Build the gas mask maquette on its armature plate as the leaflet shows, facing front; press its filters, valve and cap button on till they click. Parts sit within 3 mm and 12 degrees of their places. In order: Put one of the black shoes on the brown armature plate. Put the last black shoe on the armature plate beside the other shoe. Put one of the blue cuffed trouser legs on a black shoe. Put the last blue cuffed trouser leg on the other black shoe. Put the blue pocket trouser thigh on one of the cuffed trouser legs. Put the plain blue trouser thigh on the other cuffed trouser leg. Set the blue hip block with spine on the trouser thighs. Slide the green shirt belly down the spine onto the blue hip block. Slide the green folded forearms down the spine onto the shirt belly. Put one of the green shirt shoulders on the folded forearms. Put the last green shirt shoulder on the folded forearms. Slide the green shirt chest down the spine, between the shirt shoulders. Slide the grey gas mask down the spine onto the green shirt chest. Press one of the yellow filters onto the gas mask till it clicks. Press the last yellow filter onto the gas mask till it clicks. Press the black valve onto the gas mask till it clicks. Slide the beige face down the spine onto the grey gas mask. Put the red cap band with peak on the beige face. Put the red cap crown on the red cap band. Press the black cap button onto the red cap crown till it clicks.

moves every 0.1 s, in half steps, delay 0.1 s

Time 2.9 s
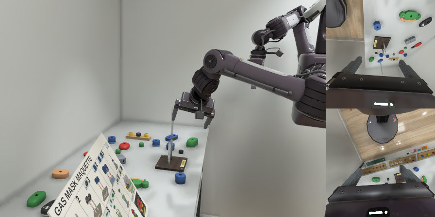C513 R608544559500600500459500409110e670460609 L527570495486578561404475510110e594527406

L491506563491540544500e468516521
L493502561490538542500e467510523
L496498561487538545500e465502524
L495496559487538545500e468498524
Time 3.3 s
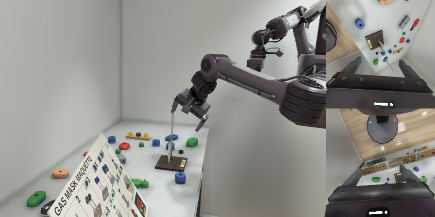C513 R608543559500600500459500409110e670460609 L525571509479577560425448540110e587530411

L498494557484538545500e466490526
L498490554483538546500e469488526
L497488549481536545500e469482526
Re496500498 L497488544480534543500e472476526
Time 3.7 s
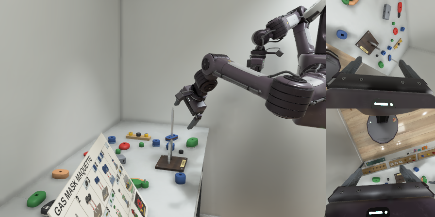C513 R608543559500600500459500409110e670460609 L523570522470575559462434565110e580528416

L497486538479532542500e476474525
L496484534479530542500e479470525
L495484527477528540500e484466521
L493484522479526539500e485470522
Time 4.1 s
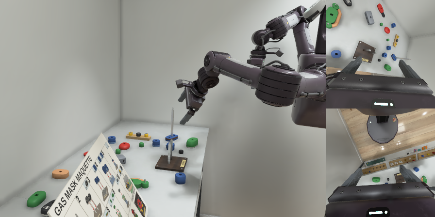C513 R608544559500600500459500409110e670460609 L522567530460574555500441580110e575522421

L492484518477524537500e488468519
L491482511477522535500e491464519
L491482508479520533500e494466517
L491484505478516532500e495468515
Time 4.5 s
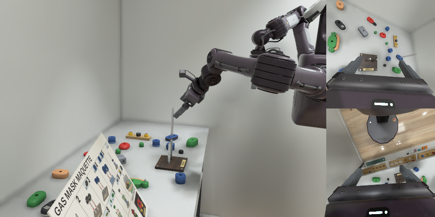C513 R608543559500600500459500409110e670460609 L519564533450570550530459586110e573515425

L491482503481514529500e497468517
L490482498481512526500e500472511
L490484498482512522500e500474511
L492486497485510519500e501476510
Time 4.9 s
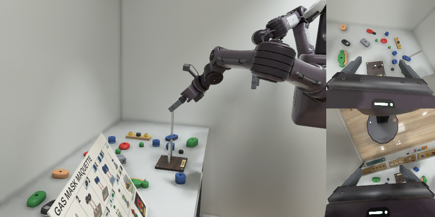C513 R608543559500600500459500409110e670460609 L517561533440566546546481587110e573508428

L493486495487506518500e501480507
L495488494488506514500e501484507
L496490496490504512500e501484507
L497492497493502510500
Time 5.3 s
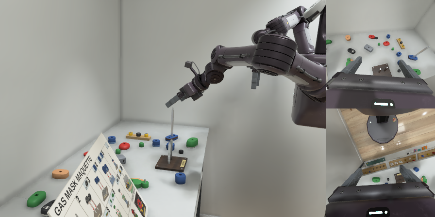C513 R608543559500600500459500409110e670460609 L514558532435563543552495585110e573504429

L500494500497502506500
L500496500499502501500
L503498500
hold
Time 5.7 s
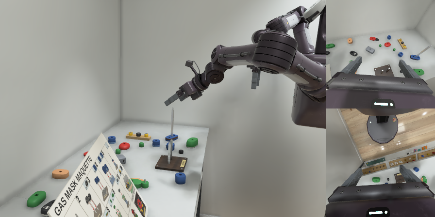C513 R608543559500600500459500409110e670460609 L514557531434562542553500585110e574503429

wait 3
L504498502
hold
L506496500
hold
hold
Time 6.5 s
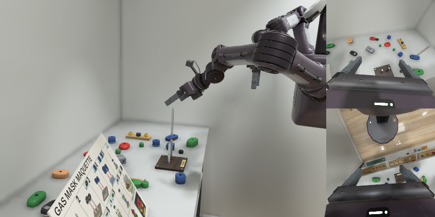C513 R608543559500600500459500409110e670460609 L514557532434562542553500585110e574503429

hold
B500502499
B500507494
B500515487
L500500497 B501523480
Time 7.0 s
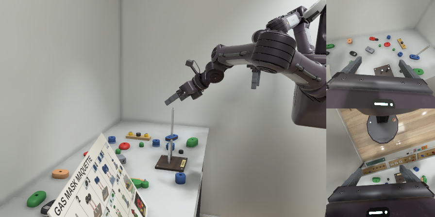C513 R608543559500600500457500410110e670460608 L514557532434562543554500584110e573503429

B502531473
B502538467
B502544462
B503550457
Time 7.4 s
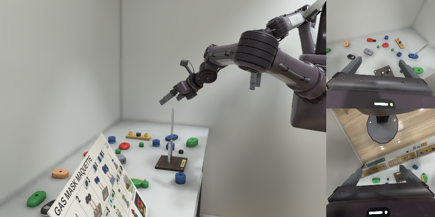C513 R605543551500600500450500414110e671460596 L509557533438562548561500579110e560503426

B504554453
B504557450
B504559448
B504560447
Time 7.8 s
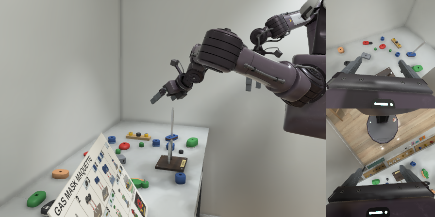C513 R599543539500600500438500422110e671460575 L501557535446562557572500569110e537503422

B504560448
B504559449
B504556451
B503553454
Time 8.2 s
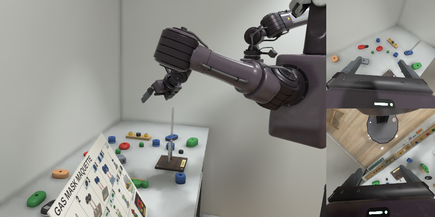C513 R590543527500600500426500433110e667460551 L493557539456562565582499557110e510503422

B503548458
B503543463
B502536469
B501529475
